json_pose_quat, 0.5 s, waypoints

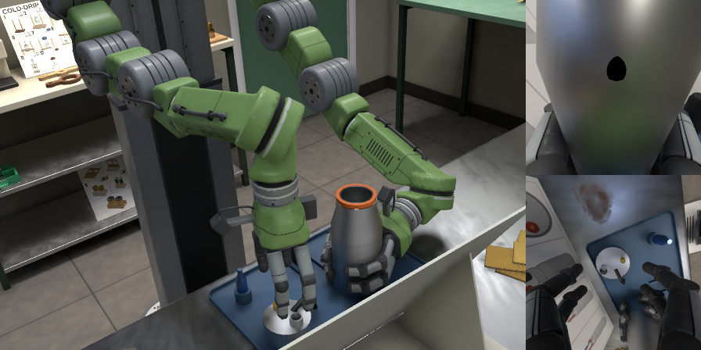R 662 -111 100, 0 0 -100, -97 25 0, 84, tips 19 -51 147, 18 50 147, -18 49 147, -18 -49 147. L 642 1 49, 22 -97 -13, -97 -22 0, 30, tips 18 26 144, 18 -20 143, -18 -21 143, -18 22 143. Base. Camera 1205 -391 638, -78 38 -50, 48 87 -9
{"right": {"position": [0.662, -0.111, 0.100], "rotation": [0.001, -0.614, 0.789, -0.002], "gripper": 0.084, "thumb": [0.019, -0.051, 0.147], "index": [0.018, 0.050, 0.147], "middle": [-0.018, 0.049, 0.147], "ring": [-0.018, -0.049, 0.147]}, "left": {"position": [0.642, 0.001, 0.049], "rotation": [0.411, 0.590, -0.469, 0.513], "gripper": 0.030, "thumb": [0.018, 0.026, 0.144], "index": [0.018, -0.020, 0.143], "middle": [-0.018, -0.021, 0.143], "ring": [-0.018, 0.022, 0.143]}, "base": [0.000, 0.000, 0.000]}

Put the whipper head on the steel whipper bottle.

{"right": {"position": [0.663, -0.112, 0.084], "rotation": [-0.001, -0.631, 0.776, -0.001], "thumb": [0.019, -0.050, 0.147], "middle": [-0.018, 0.050, 0.147], "ring": [-0.018, -0.050, 0.147]}, "left": {"rotation": [0.412, 0.590, -0.469, 0.513], "gripper": 0.016, "thumb": [0.018, 0.002, 0.134], "index": [0.018, 0.000, 0.138], "middle": [-0.018, 0.010, 0.130], "ring": [-0.018, -0.009, 0.130]}}
